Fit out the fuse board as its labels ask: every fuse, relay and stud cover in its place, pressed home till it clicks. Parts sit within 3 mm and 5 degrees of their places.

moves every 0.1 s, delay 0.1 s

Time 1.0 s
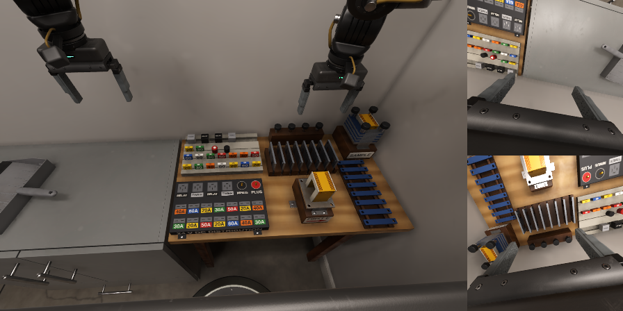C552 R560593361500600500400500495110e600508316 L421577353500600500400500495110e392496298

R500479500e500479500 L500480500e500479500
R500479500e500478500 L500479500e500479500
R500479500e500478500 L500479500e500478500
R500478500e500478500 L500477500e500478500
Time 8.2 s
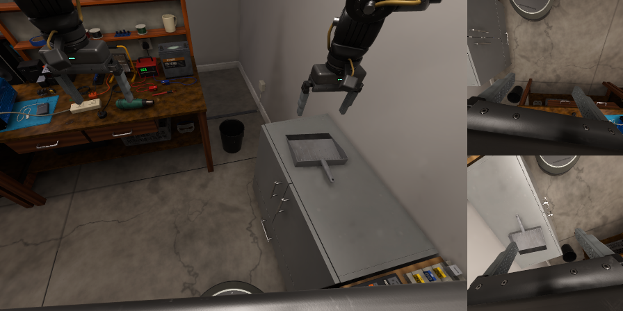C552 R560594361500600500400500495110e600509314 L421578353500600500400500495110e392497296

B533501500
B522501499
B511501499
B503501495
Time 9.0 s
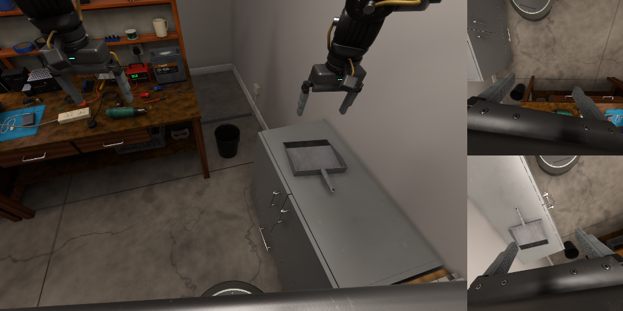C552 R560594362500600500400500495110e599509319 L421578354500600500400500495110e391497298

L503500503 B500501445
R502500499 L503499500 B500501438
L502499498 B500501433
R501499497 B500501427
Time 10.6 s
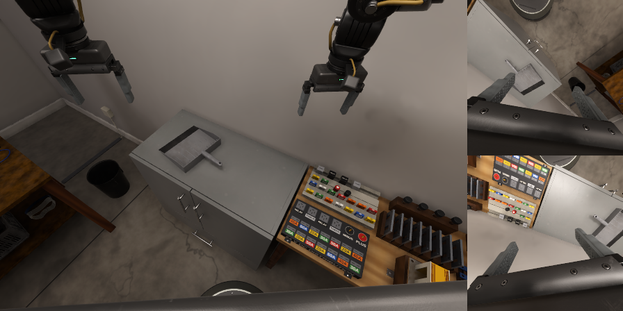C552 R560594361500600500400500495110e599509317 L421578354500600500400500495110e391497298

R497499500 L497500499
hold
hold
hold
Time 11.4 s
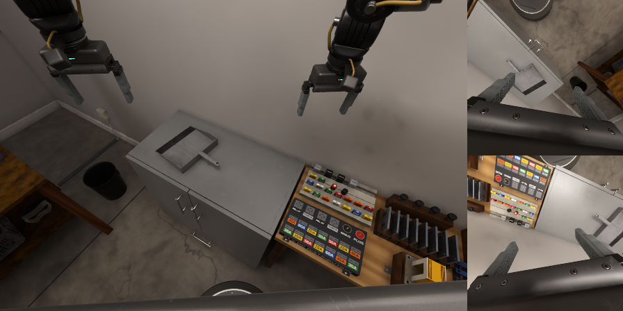C552 R560594361500600500400500495110e600509317 L421578353500600500400500495110e392497299

R510523483500502500460
R514530477500502500471
R518537472500503500500
R519540470500503500500e526522494
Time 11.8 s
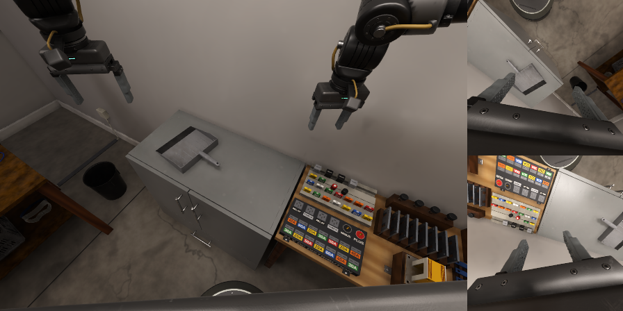C552 R565604354500600500400500497061e607514316 L421578353500600500400500495110e392497299

R519542470500503500500e526523493
R519541469500503500500e525524492
R518541469500503501500
R518541469500503501500e527535490
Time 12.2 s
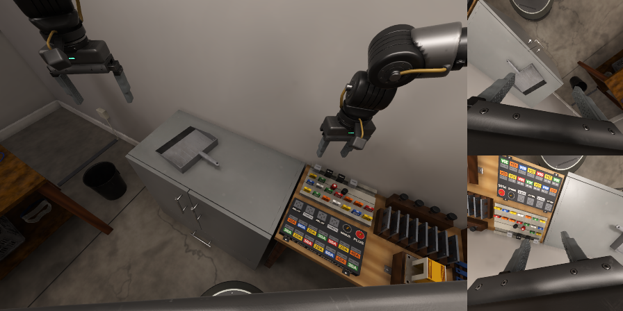C552 R572621342500600500400500502060e617523313 L421578353500600500400500495110e392497299

R519542469500503500500e526538490
R520542469500503500500e524536488
R519541470500503500500e523538486
R518540470499503500500e522537484
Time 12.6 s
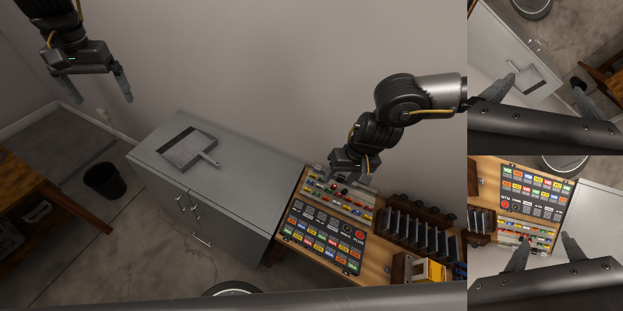C552 R580638330500600500400500506060e627537309 L421578353500600500400500495110e392497299

R516536472500503500500e517530485
R514532476500502500500
R511524482500502500500e512520487
R507516488e510518489
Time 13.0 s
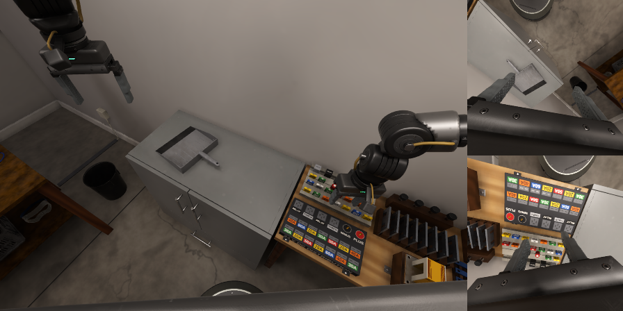C552 R586652319500600500400500509060e635550303 L421578353500600500400500495110e392497299

R504508494e504513493
Re502505497
hold
hold
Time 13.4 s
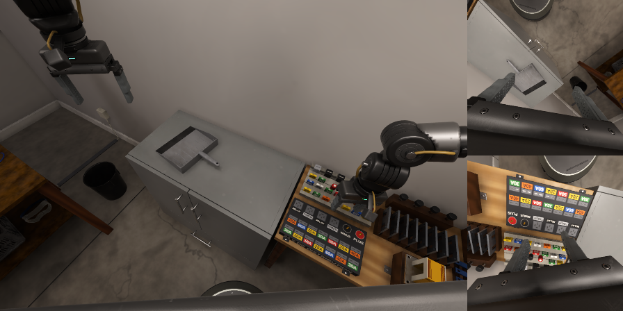C552 R587655317500600500401500510060e637555300 L421578353500600500400500495110e392497299

hold
hold
R502500508500501500477
R506500518501502500500
R510500531504506499500
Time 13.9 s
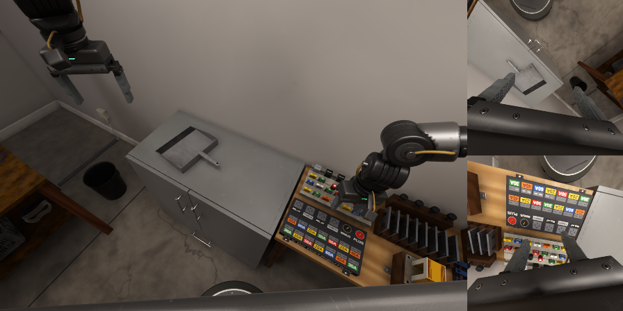C552 R588655318500600500401500511060e637555300 L421578353500600500400500495110e392497299

R513500541506510499500
R516500549507513499500
R518500553507515498500e493497509
R518500555508515497500e489497513
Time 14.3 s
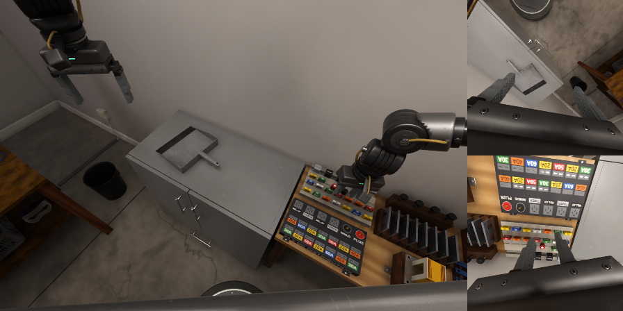C552 R593655333501600506403500523037e636555301 L421578353500600500400500495110e392497299

R518502555508515497500
R518507554508515497500
R518514552507514497500
R516523547505510497500
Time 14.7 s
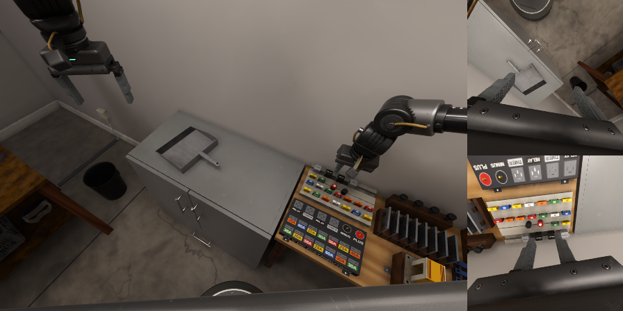C552 R600656355507599515409500542037e631556307 L421579353500600500400500495110e392497299

R514533542503505498500
R511542532502502499500
R508549524
R505548514
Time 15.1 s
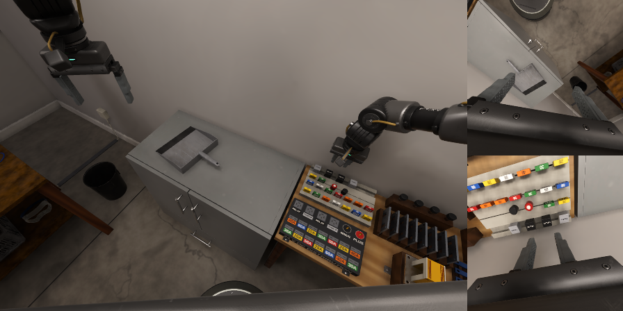C552 R606669372511598519414500551037e621565314 L421579353500600500400500495110e392497299

R502544508
R501533503
R500522500
R500511499
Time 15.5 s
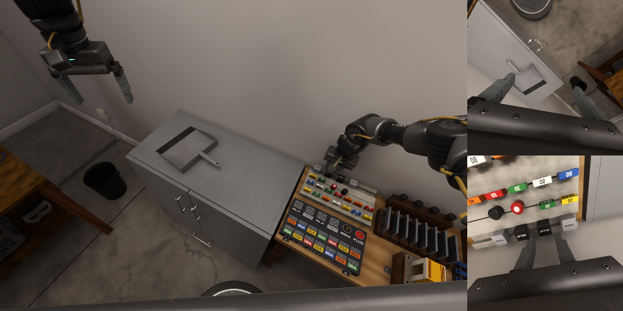C552 R607686376511598519414500551037e612578317 L421579353500600500400500495110e392497299

hold
hold
hold
R500507500
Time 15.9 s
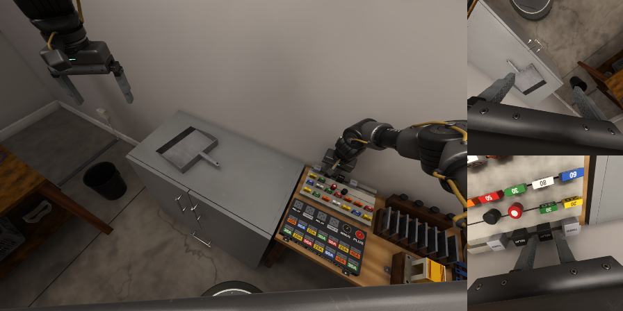C552 R607689376511597519414500551037e611580317 L421579353500600500400500495110e392497299

R499515501
R499519500
R499516501
R500510500
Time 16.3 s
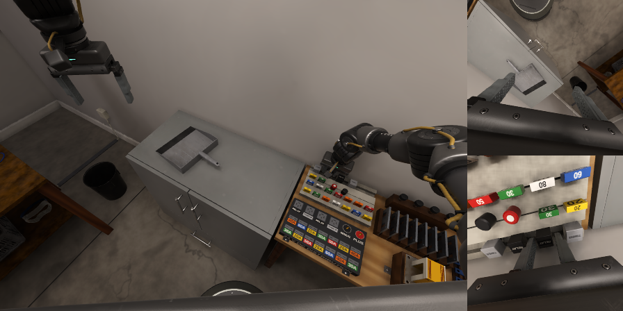C552 R607694376511597519414500551037e608584317 L421579353500600500400500495110e392497299

hold
hold
R500499500500500500463
hold
R500500500
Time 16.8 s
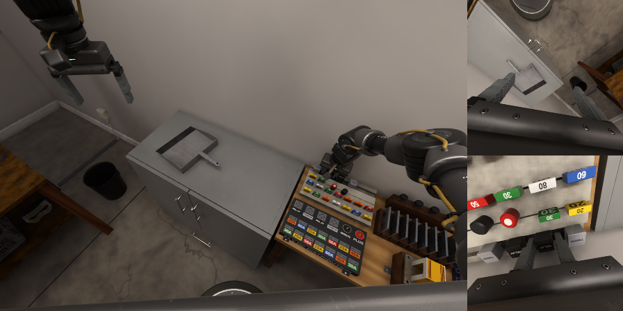C552 R607696376511597519414500551037e607587317 L421579353500600500400500495110e392497299

hold
R500499500
R500492500
R499483499
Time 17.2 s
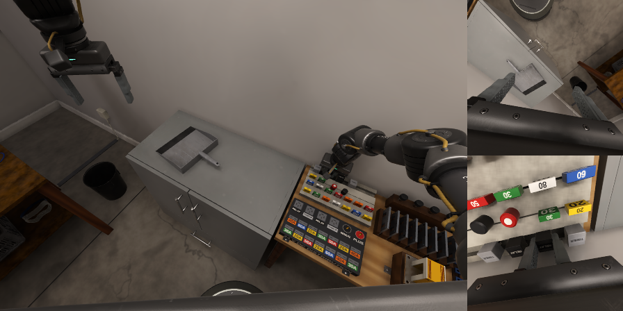C552 R607696376511597519414500551027e607586317 L421579353500600500400500495110e392497299

R493473494
R485469486e522473497
R475475477e520477495
R467485469e514487495
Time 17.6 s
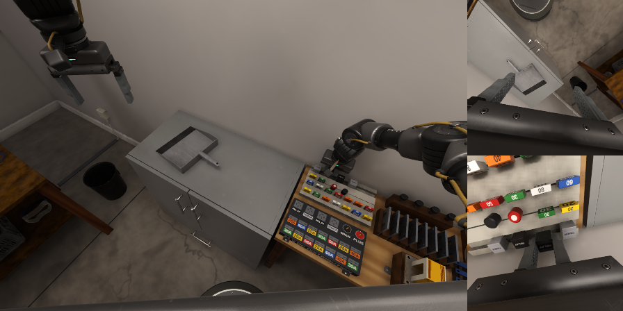C552 R604686374511597520414500551027e613579316 L421579353500600500400500495110e392497299

R461493465e507495497
R460497464e502502498
R459500463e500512496
R460501464e497515497
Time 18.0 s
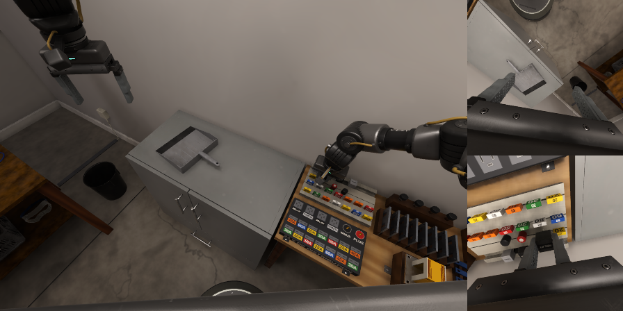C552 R590682361512597520414500551027e617575315 L421578353500600500400500495110e392497299

R464501468e497524493
R467501472e498540484
R472504474e496554475
R475510476e491555474
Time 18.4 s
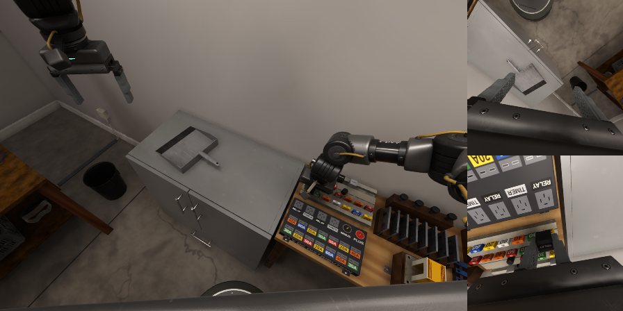C552 R575682348511597519414500551027e616586311 L421578353500600500400500495110e392497299

R480516480e488544479
R487518487e490525489
R493515494e495510496
hold
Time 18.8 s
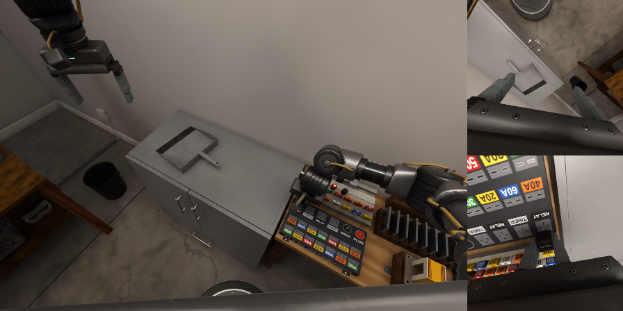C552 R567687340511597519414500551027e613603303 L421578353500600500400500495110e392497299

R500503500
hold
hold
R500502500
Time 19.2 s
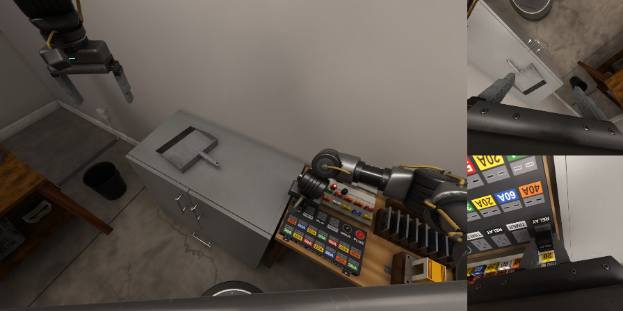C552 R566690340511597519414500551027e612603303 L421578353500600500400500495110e392497299

R500504500
R500506499
R500507500
R500510500
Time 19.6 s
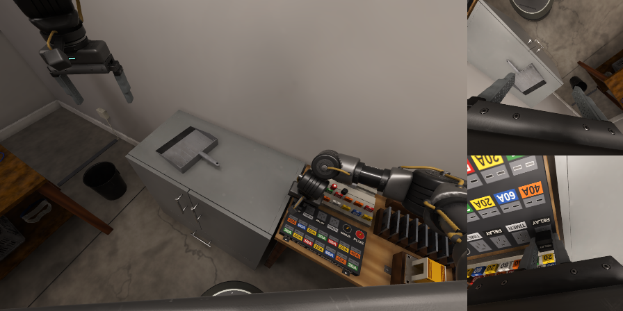C552 R567691340511597519414500551027e612604303 L421578353500600500400500495110e392497299

R500513500
R500516500
R500519500
R500519500
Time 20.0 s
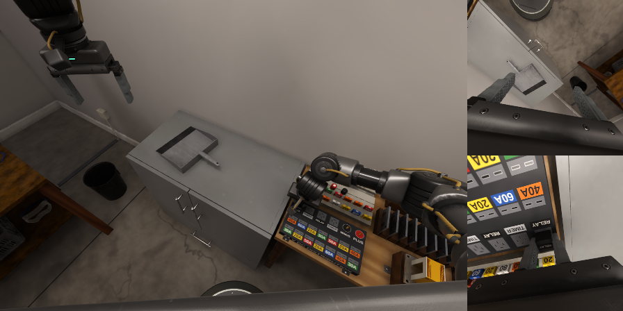C552 R567693341512597520414500551027e612605303 L421578354500600500400500495110e392497300

R500514500
R500507500
R500499500
R500498500
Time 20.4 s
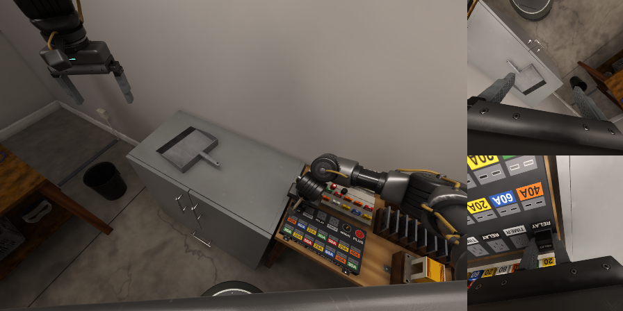C552 R567694341512597520414500551027e612606303 L421578354500600500400500495110e392497300

R500497500
hold
hold
hold
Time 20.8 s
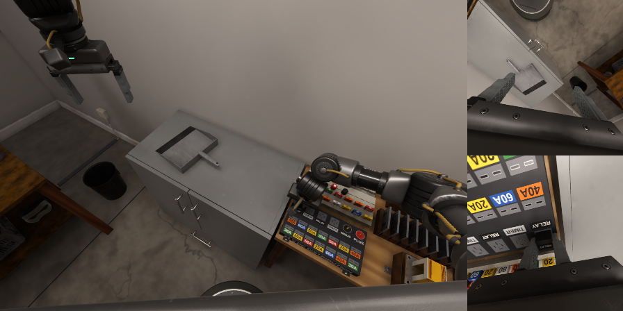C552 R566694340511598519414500551027e612605302 L421578353500600500400500495110e392497299

R500497500500500500510
R500497500500500500508
hold
hold
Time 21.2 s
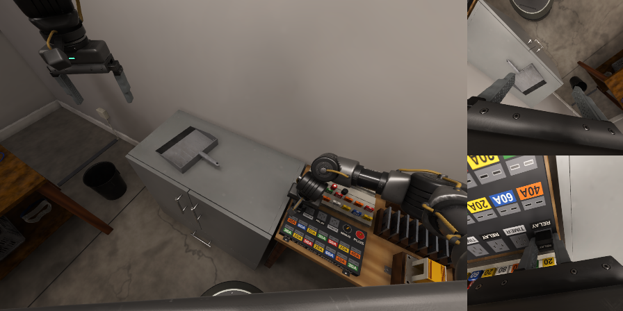C552 R566693340511597519414500551035e612605302 L421578353500600500400500495110e392497298

R500496499
R500488500
R504483507
R513485519
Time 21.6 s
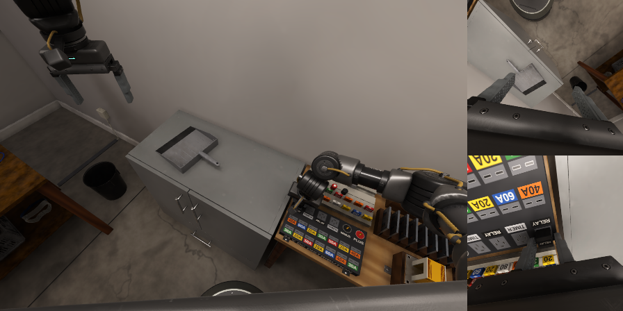C552 R567691340511598519414500551035e612604302 L421578353500600500400500495110e392497299

R521490531
R527495540500500500503
R530498544e502486509
R531500546e498486511
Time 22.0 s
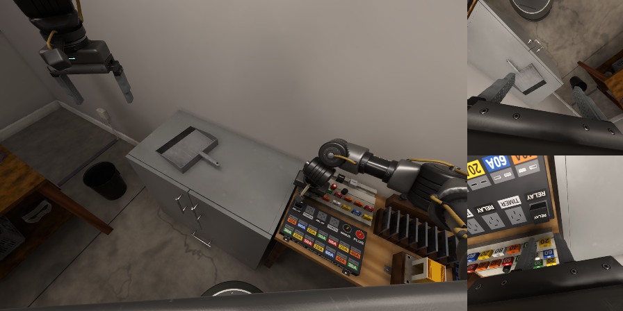C552 R574686351511598519414500551035e614600305 L421578353500600500400500495110e392497299

R531499547
R531500545
R528500542
R525501538
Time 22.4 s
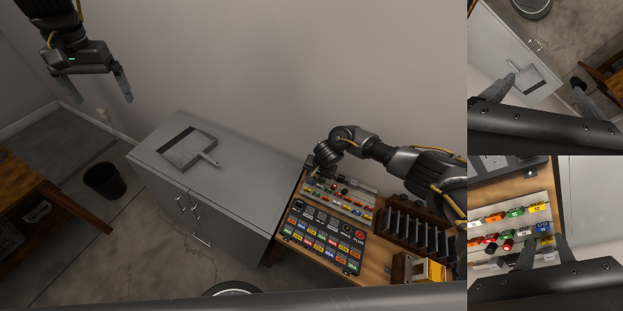C552 R586687369511598519414500551038e611595310 L421578353500600500400500495110e392497299

R520502531
R514504521
R508504512
R503502505
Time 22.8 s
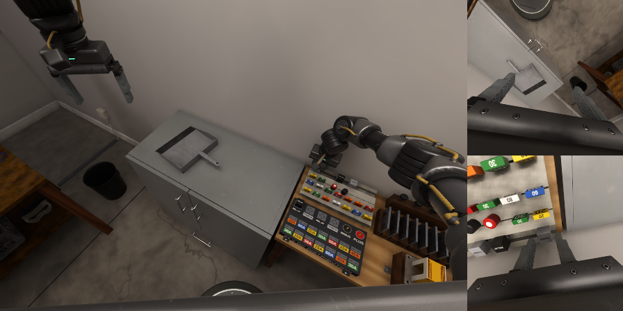C552 R595687382511598519414500551038e603593315 L421578353500600500400500495110e392497299

hold
hold
hold
hold
R500508499
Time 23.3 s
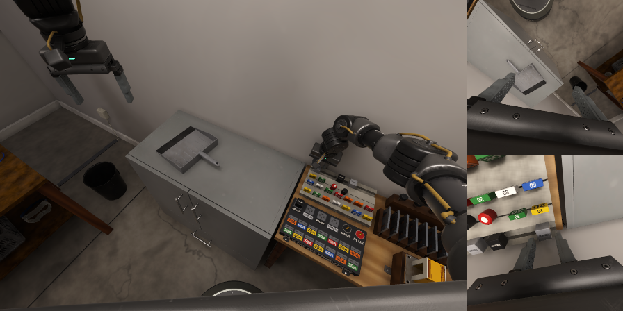C552 R596688383511598519414500551038e602593317 L421578353500600500400500495110e392497299

R501516499
R500519499
R500516500
R500510500
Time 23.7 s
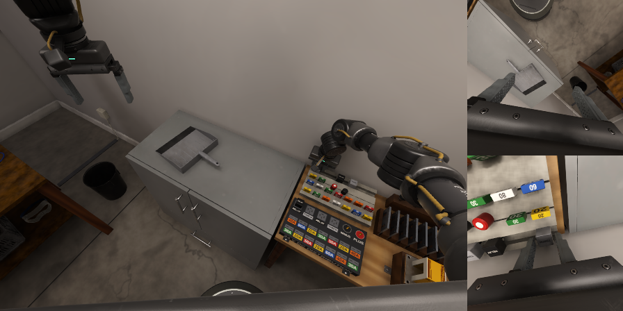C552 R596693383511598519414500551038e599596317 L421578353500600500400500495110e392497299

hold
hold
R500500499500500500462
hold
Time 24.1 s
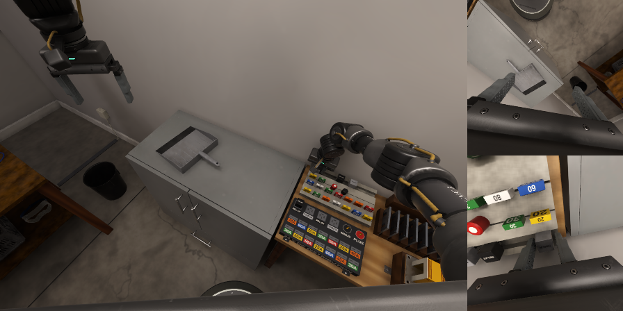C552 R596695383511598519414500551038e596597317 L421578353500600500400500495110e392497299

hold
hold
R500498500
R500491500
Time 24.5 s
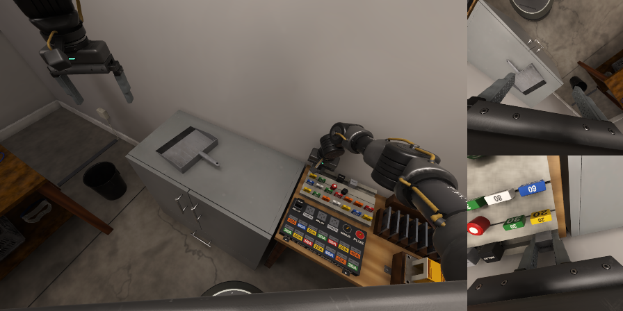C552 R596696383511598519414500551027e597597317 L421578353500600500400500495110e392497299

R499483499
R497474492
R493470482e535486489
R489474469
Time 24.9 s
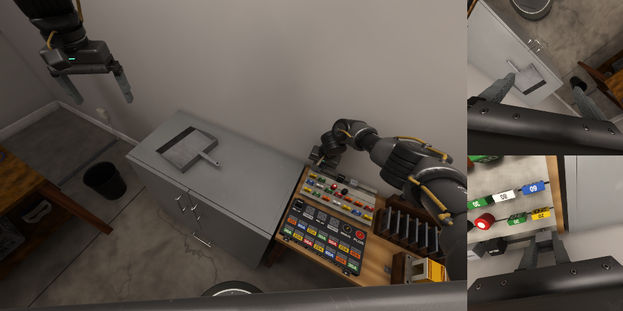C552 R595690382511597519414500551027e602595315 L421578353500600500400500495110e392497299

R485484459
R482493453
R481498450
R480500450
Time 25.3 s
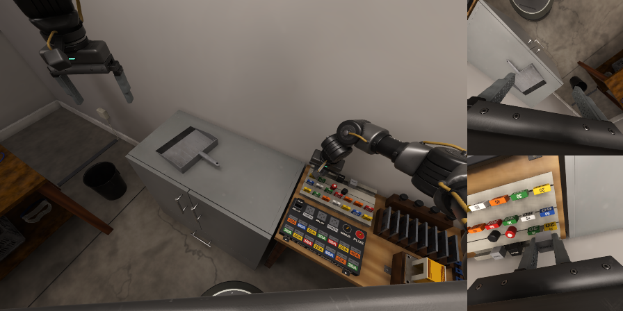C552 R590682368512597520414500551027e616593308 L421578353500600500400500495110e392497299

R480501450e514506484
R481501450e510505487
R481504451
R484509459
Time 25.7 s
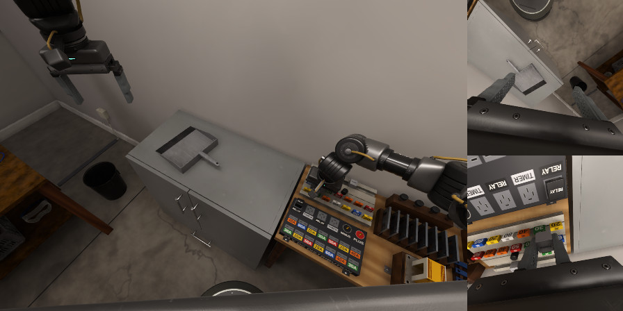C552 R582682347511597520414500551027e622596301 L421578353500600500400500495110e392497299

R487516466
R492518480
R496516491
R499510498
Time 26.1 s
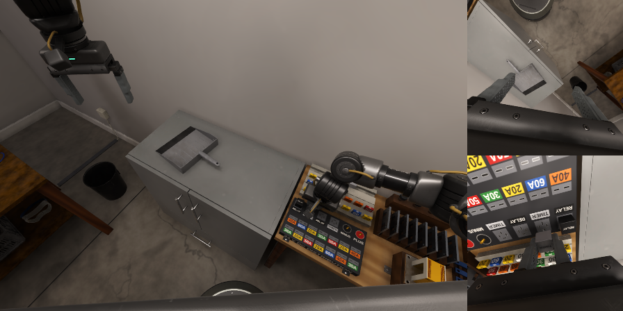C552 R577687334511597519414500551027e622600297 L421578353500600500400500495110e392497299

hold
hold
hold
R500502499
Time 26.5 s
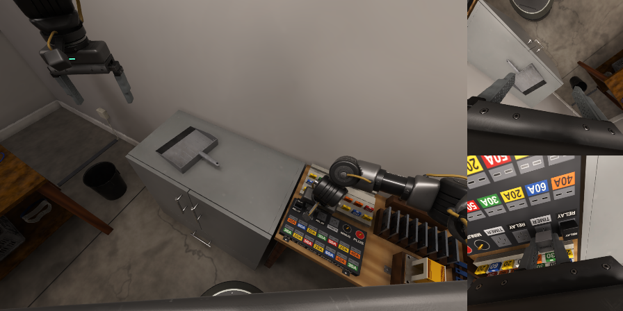C552 R577690334511598519414500551027e622602296 L421578353500600500400500495110e392497299

R500504499
R499506499
R500507500
R500509500
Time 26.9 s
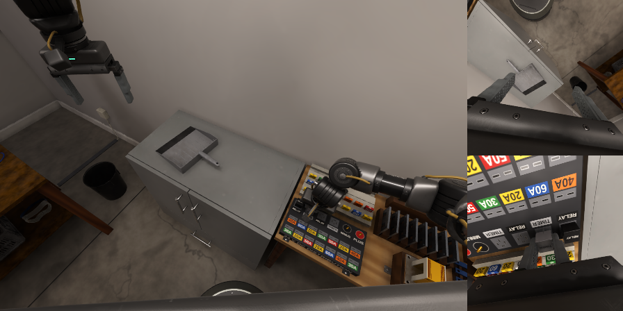C552 R577692333511597519414500551027e622602295 L421578353500600500400500495110e392497299

R500513500
R500516499
R500519499
R500519499
